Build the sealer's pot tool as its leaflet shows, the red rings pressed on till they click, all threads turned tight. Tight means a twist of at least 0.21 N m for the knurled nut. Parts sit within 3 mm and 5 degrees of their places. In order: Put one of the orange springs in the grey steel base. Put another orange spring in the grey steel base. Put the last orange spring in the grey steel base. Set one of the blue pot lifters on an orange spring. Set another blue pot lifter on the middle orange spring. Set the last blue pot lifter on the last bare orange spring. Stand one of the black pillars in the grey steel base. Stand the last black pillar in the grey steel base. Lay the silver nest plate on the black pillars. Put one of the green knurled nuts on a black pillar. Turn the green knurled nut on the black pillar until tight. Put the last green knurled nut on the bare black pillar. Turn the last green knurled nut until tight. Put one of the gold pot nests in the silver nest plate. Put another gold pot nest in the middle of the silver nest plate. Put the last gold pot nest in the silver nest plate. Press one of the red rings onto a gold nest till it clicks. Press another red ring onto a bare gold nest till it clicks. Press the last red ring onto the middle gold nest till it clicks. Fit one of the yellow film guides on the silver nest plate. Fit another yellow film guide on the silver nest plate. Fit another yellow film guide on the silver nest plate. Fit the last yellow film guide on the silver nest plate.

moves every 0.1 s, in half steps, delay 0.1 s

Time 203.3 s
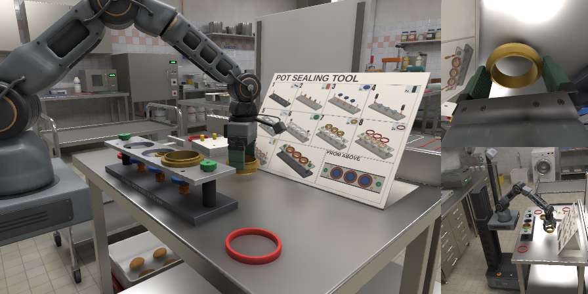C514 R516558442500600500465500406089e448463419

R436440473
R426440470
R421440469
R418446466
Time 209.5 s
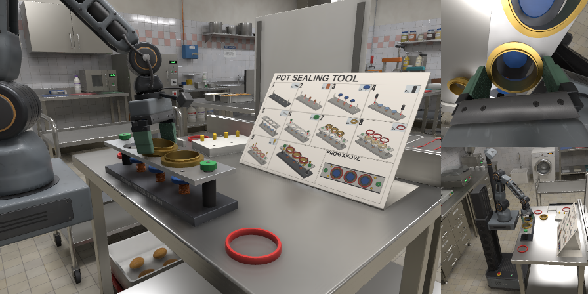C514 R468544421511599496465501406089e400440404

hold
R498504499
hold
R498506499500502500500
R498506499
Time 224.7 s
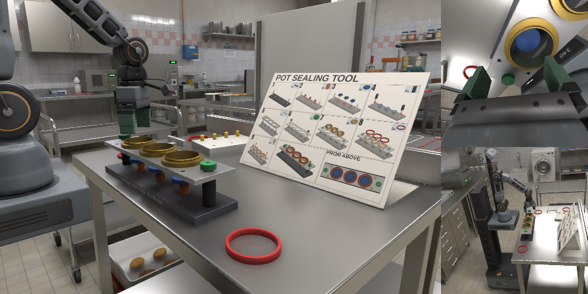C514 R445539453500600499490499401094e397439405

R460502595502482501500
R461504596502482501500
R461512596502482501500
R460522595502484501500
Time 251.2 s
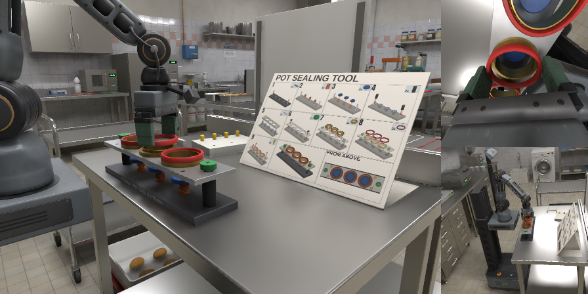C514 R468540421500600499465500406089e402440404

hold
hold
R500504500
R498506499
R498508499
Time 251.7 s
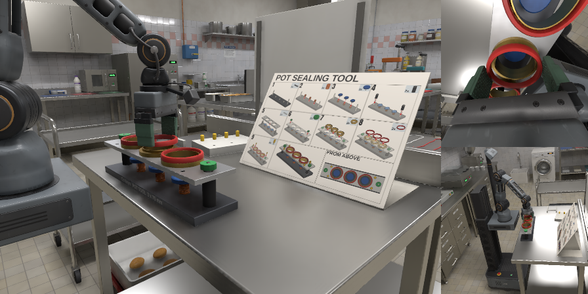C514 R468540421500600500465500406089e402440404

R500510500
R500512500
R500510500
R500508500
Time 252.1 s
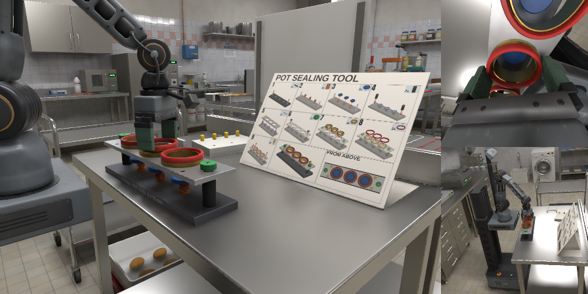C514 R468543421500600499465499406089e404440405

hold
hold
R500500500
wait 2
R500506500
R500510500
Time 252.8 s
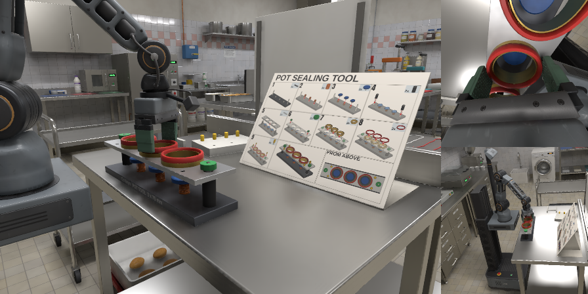C514 R468544421500600500465500406089e404440405

R500514500
R500518500
R500522500
R500522500
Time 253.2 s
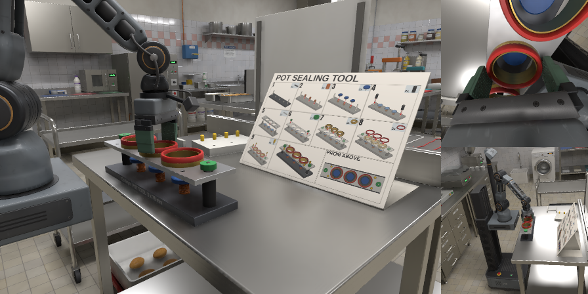C514 R468544421500600500465500406089e405440405

hold
hold
R500514500
R500508500
R500502500
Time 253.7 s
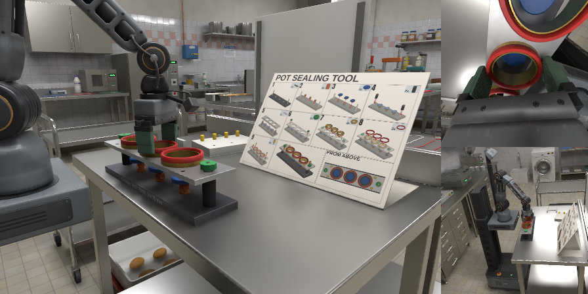C514 R468544421500600500465500406089e405440405

R500498500500500500510
hold
hold
R500498500
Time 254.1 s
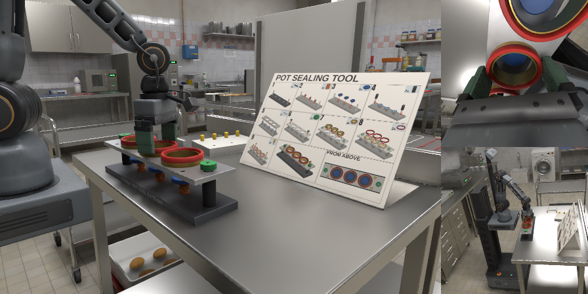C514 R468544421501600500465500406094e404440405

hold
hold
hold
R500486500
R502472501500500500460
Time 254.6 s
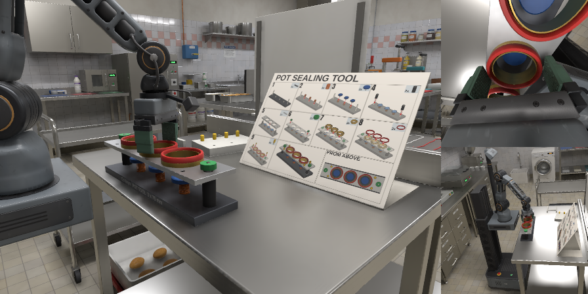C514 R468544421500600500465500406094e404440405

R505466512500498500460
R510470528498498499460
R522484554497496495500
R531500577498492490460
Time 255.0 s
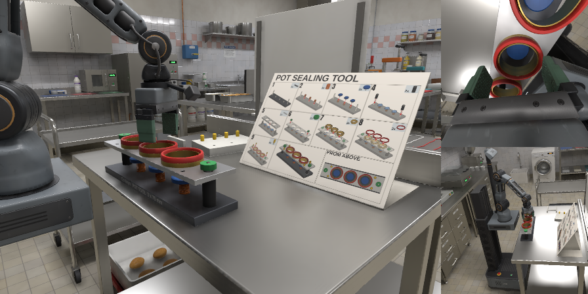C514 R469537425501600499466499406080e403440405

R538506594496490489460
R541504602496490489466
R543502606498490487500
R544502607499490486500
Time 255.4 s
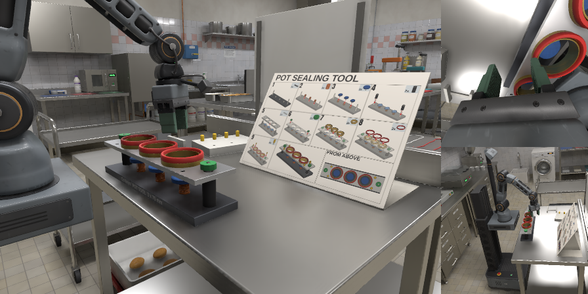C514 R477538445509600496473499404045e412442413

R544502607497490485500
R544504607496490486500
R544506607498490487500
R544508607499490486500
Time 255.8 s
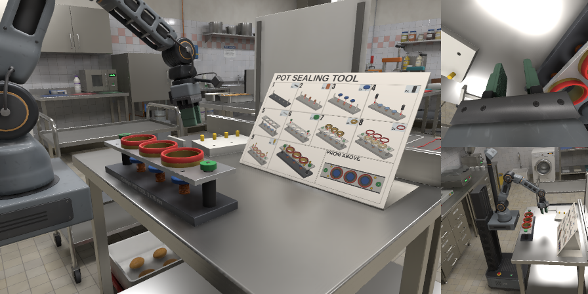C514 R486538468519598495480499402032e421448425

R544512607499490486500
R544514607499490486500
R543516606501490487500
R543518606501490487500
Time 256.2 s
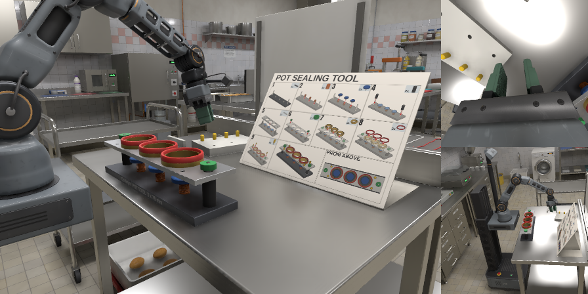C514 R494540488527596495486499401032e427455436

R543520606499488486500
R543524606499488486500
R543526603501490487500
R541526596501490487500
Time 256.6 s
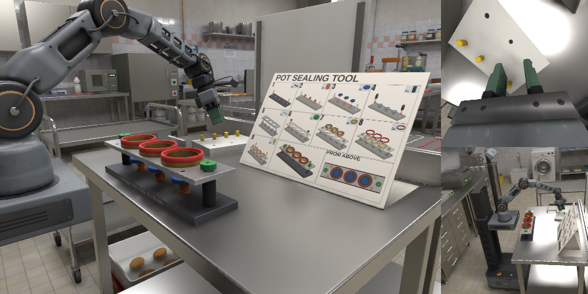C514 R502544510536593497493499400032e434469450

R532524576502492489500
R522518554502494491500
R515510529
R509506514500498497500
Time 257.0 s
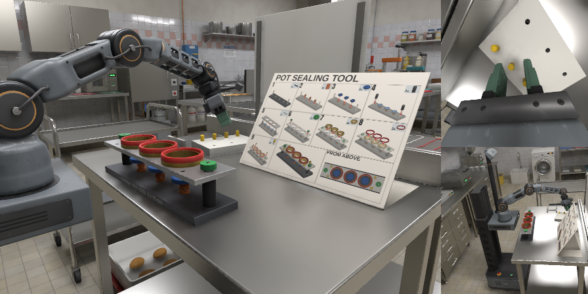C514 R509549528543590499499500400032e438489461

R503502505
hold
hold
hold
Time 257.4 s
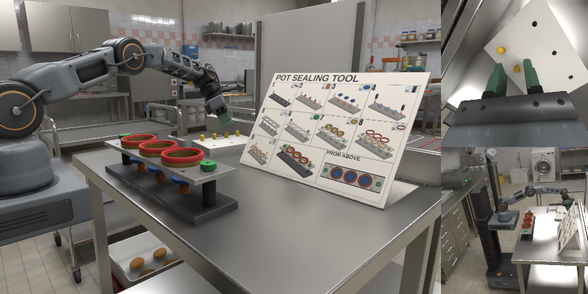C514 R509550529544590499499500400032e439490461

R500520497
R500538497
R500544497
R500534500
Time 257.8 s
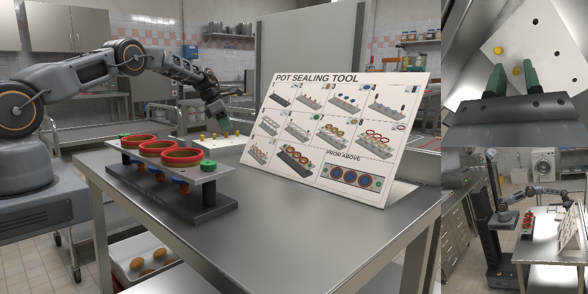C514 R509555528544590499499500400032e439491462

R500520500
hold
hold
R498500499500500500475
hold
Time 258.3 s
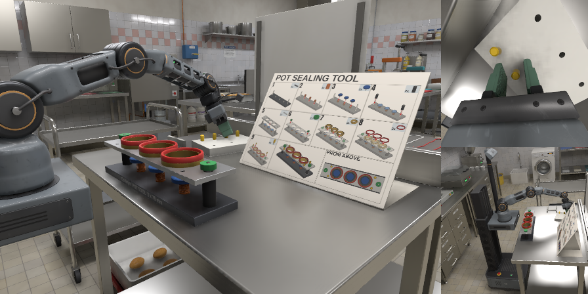C514 R509558528544590499499500400032e439493462

hold
hold
hold
hold
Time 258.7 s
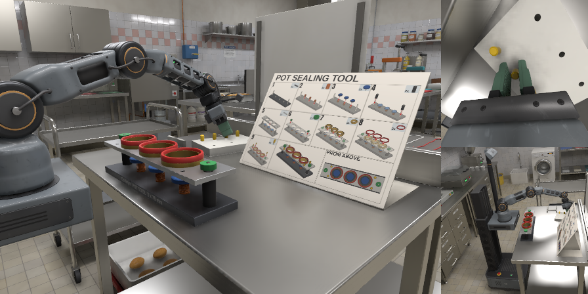C514 R509558528544590499499500400014e439493462

hold
hold
R500492500
R500482500
R500468500
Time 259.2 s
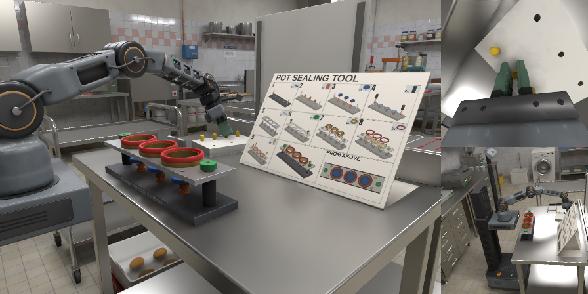C514 R509557528544590499499500400013e439492462

R500458497
R499458486
R498462469500502500500
R497474442
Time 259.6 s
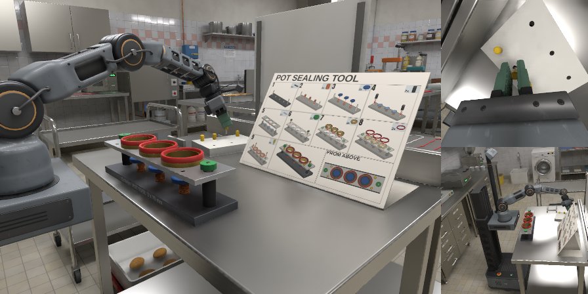C514 R509548525544590499499500400013e438485459

R496482419500504500500
R493484401
R493480396499504502500
R492480393499506502500
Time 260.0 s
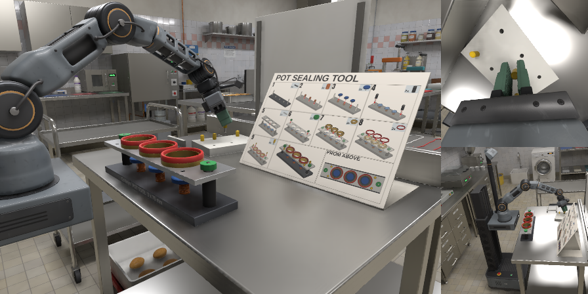C514 R508544506544590499497500400013e435468448

R494480394499506502500
R494480394500504500500
R491482394500504500500
R491484394499506502500
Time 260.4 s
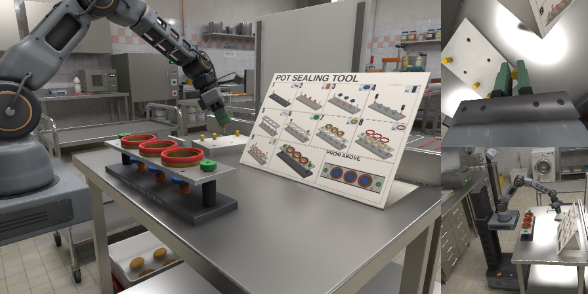C514 R507540484544590498494501400013e430455434

R494486394
R494488394499504502500
R492488393500504500500
R492490393498506499500
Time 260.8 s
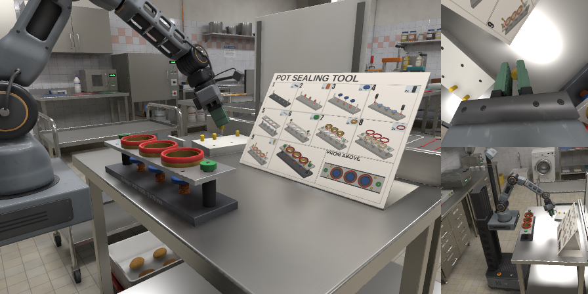C514 R505538464543590496491500400013e426450425

R492492393
R492492393499504502500
R492490393499504502500
R492488393500506500500
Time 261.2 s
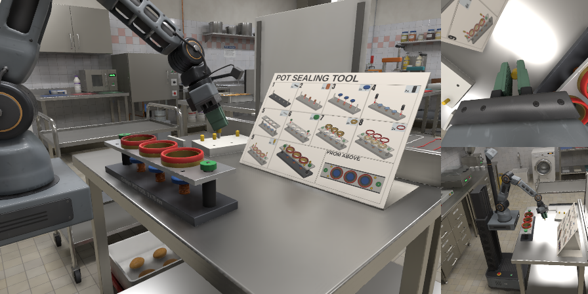C514 R504536438544590494488500401013e418444413

R493488396
R493486396499504502500
R494486394499504502500
R494496397500504500500
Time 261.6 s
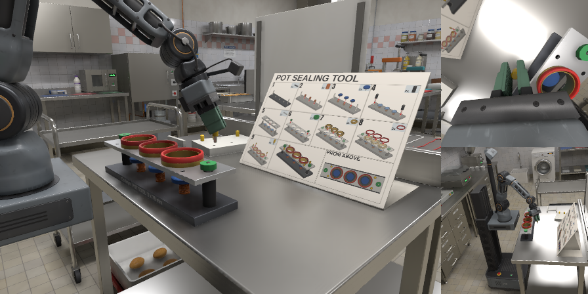C514 R503533416543590493485500401013e412441406

R493508404500504500500
R495518427
R496518449497504500500
R498514472
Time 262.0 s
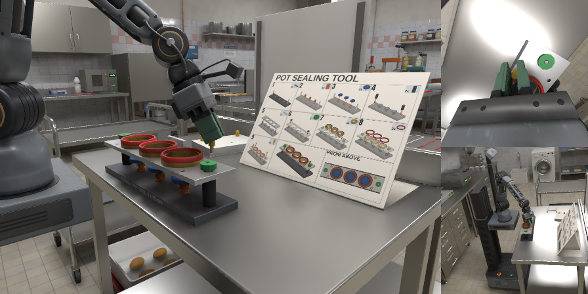C514 R502535401543590493483500402013e411441403

R499506489500500500500
R500502497
hold
hold
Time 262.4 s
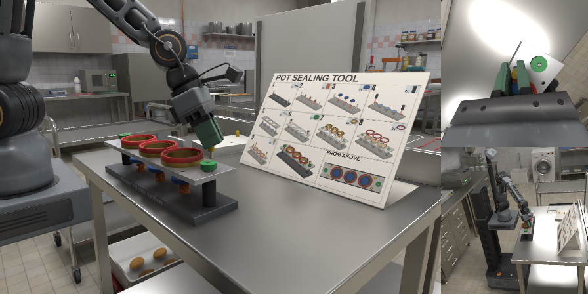C514 R501537398543590492482500402013e412441402

hold
R502500504
R502502507
R502504504
R500506500
R498508499
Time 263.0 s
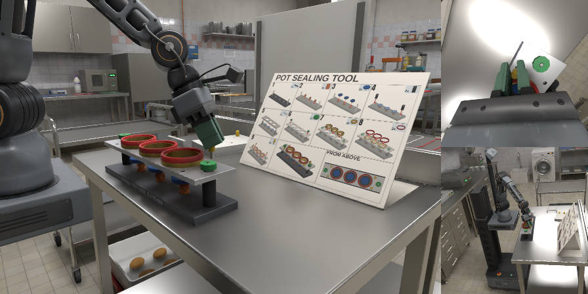C514 R502537399543590492482500402013e413441402

R500510500
R500510500
R500510500
R500510500
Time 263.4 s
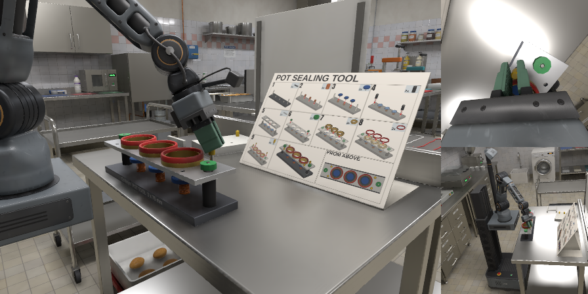C514 R502539399543590492482500402013e414442402

R500510500
R500512500
R500510500
R500510500
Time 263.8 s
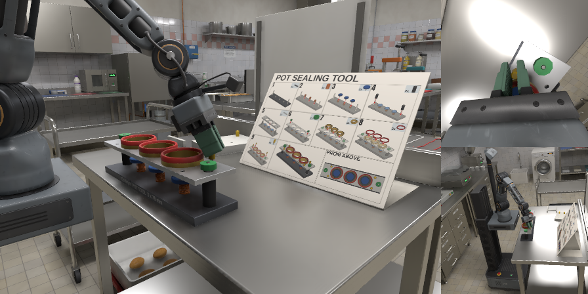C514 R502541399543590492482500402013e416442402

R500508500
R500506500
R500504500500500500510
R500502500500500500508
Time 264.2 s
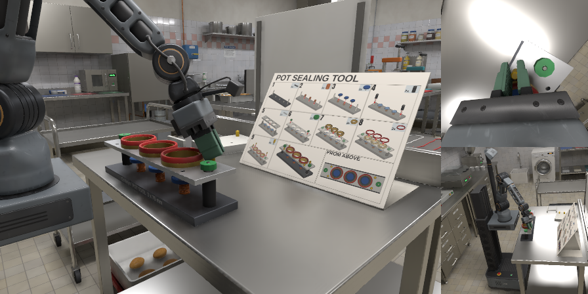C514 R502543399543590492482500402013e416442402

hold
hold
hold
hold
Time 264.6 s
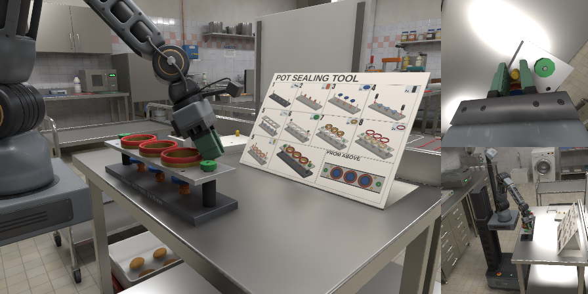C514 R502543399543590492482500402021e417442402

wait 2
R500492500
R500486500
R500476500
R500468503500502500511
R501462511500504503500
